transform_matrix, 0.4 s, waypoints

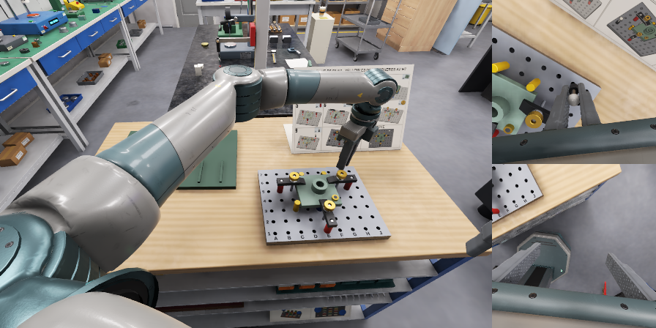R 453 -262 223, 0 0 -100, 0 -100 0, 128. L 727 36 62, 0 0 -100, 96 -30 0, 17. Base. Head 31 45. Camera 126 40 575, 60 36 -71, 51 -86 0
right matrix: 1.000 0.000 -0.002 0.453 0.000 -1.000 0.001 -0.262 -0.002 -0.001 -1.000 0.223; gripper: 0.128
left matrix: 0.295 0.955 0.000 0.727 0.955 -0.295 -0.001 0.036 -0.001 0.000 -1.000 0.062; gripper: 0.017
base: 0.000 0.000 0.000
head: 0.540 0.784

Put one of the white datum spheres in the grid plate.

right matrix: 1.000 0.000 -0.001 0.453 0.000 -1.000 0.000 -0.262 -0.001 0.000 -1.000 0.223
left matrix: 0.296 0.955 0.002 0.726 0.955 -0.296 -0.001 0.038 0.000 0.002 -1.000 0.058; gripper: 0.000
base: 0.000 0.000 -0.001
head: 0.536 0.784
